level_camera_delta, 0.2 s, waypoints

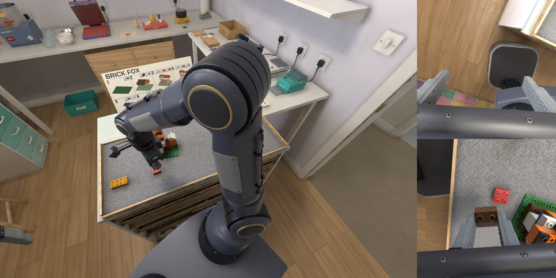R -199 536 304, -1 100 0, -63 0 78, 30. L -452 426 8, 0 100 0, 76 0 65, 110. Base. Head -40 52. Camera 660, 0 79 61, 100 0 0

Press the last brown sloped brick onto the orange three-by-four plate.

R485465547500517500470 L500500500500500500500 B500500500 E500500
